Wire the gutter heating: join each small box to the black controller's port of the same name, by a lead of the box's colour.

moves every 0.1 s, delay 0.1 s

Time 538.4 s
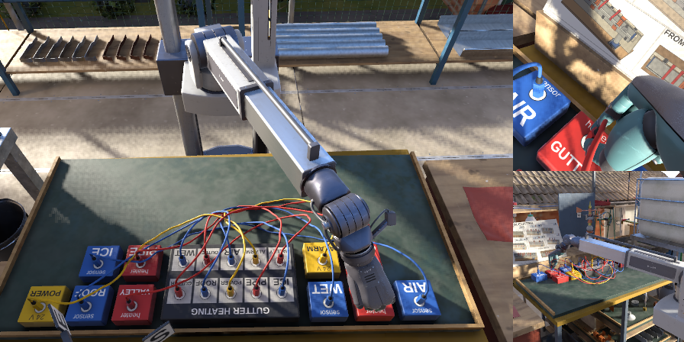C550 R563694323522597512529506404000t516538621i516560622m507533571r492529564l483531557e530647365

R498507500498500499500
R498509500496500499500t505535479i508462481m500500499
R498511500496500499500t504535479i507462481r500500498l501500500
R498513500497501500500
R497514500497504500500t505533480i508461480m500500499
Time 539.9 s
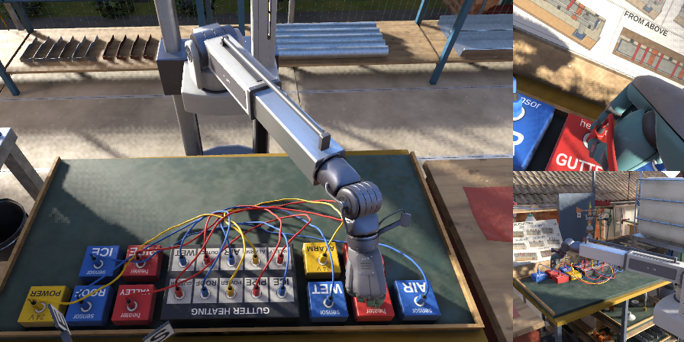C550 R563696324525596493488496401000t512540619i517561622m507533570r492529564l483531556e538651376

R498502499
R498499500
R498498500t508534480
hold
R497498500
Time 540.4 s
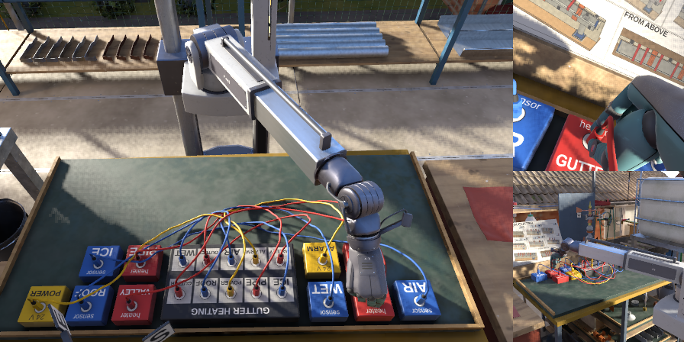C550 R563695324525597494487497401000t511540620i517560622m507533570r492529564l483531556e538650376

hold
hold
R497499500t508530483i506465483m500500501r499500500l500500502
R497500500t505511495i502484495m500501507r499501504l501499505
Rt504487501i499508500m500501513r500501506l500500508
R497498500t503478502i498517501m500503511r500502512l500501512
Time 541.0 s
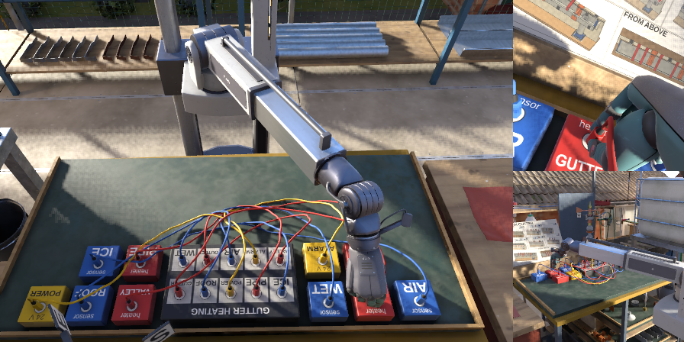C550 R563695324525597494487497401000t512538620i517561622m507533574r492529567l483530559e538650376

R491490501t503477502i498519501m499503509
R485479503t501486501i499512500m500501503
R478470504t500496500i500503500m500501503
R473463505m500501502l500501502
R470458509500502500500i500499500
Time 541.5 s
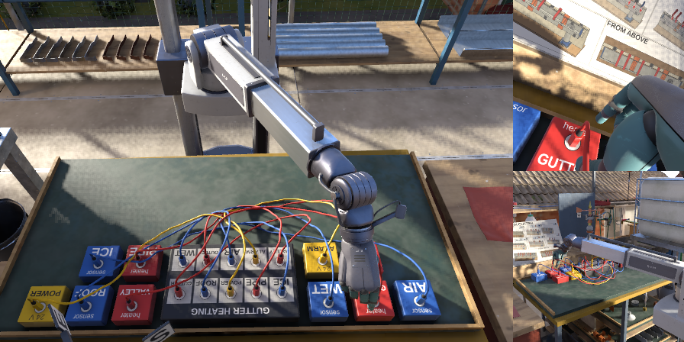C550 R555685325525597493487497401025t515517622i515578623m507536585r492531578l482531569e530639378

R470457516500506500500
R474463531501513500500
R480470544501520500500
R485476551501525500500
R487479553502526499500
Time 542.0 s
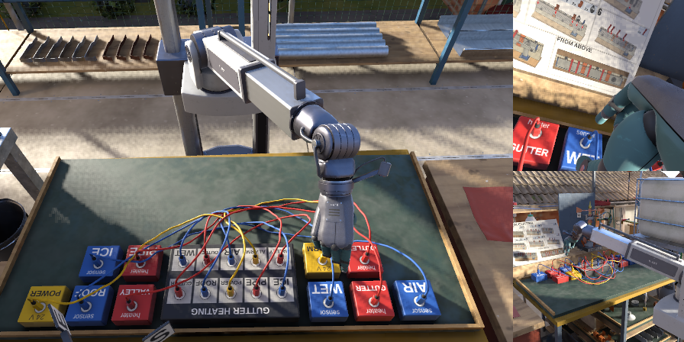C550 R542665341523597488464497407025t515517622i515578623m506537586r492531578l482532570e526623398

R488480553502526499500
R488480551501526500500
R490483544501523500500
R492487536502518500500
R494490526502513500500
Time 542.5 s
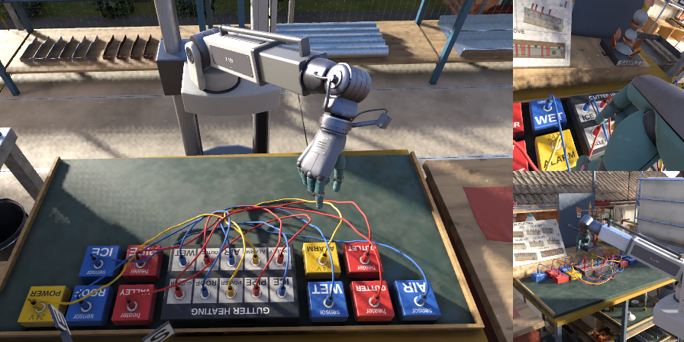C550 R535654367518596480427499432025t515517622i515578623m506537586r492531578l482532570e531615419

R496494517501509500500
R498497509501505500500
hold
hold
hold
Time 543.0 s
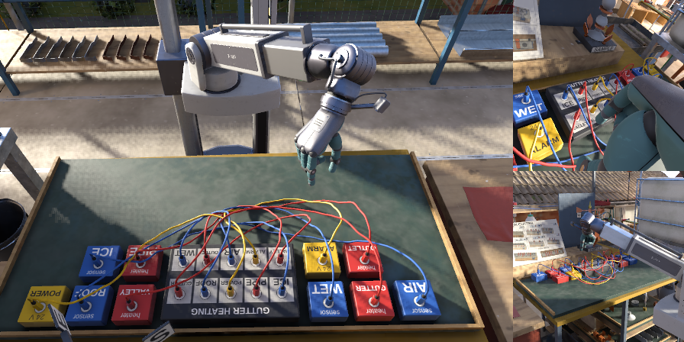C550 R534652374515597479419500441025t515517622i515578623m506537586r492531578l482532570e533613422

hold
hold
hold
hold
hold
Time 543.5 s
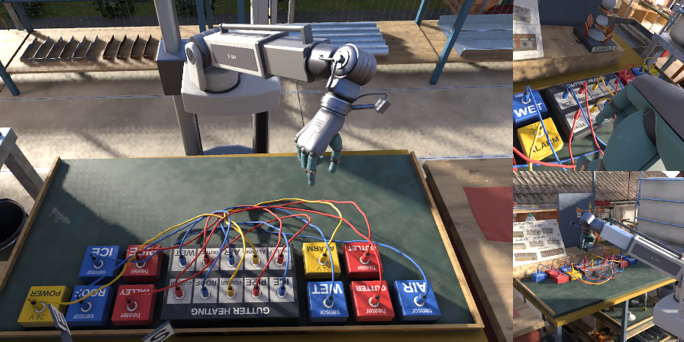C550 R534652374515597479419500441025t515517622i515578623m506537586r492531578l482532570e533613422

hold
hold
hold
hold
hold
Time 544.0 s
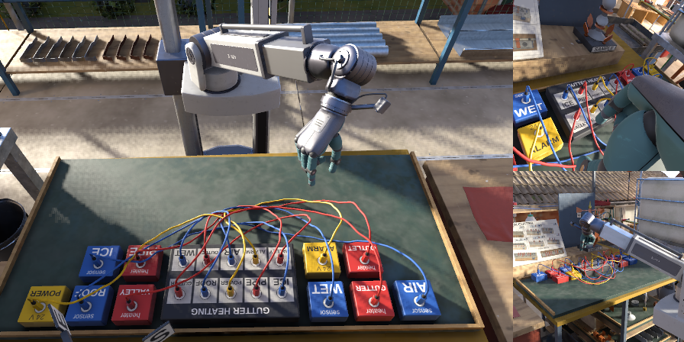C550 R534652374515597479419500441025t515517622i515578623m506537586r492531578l482532570e533613422

done
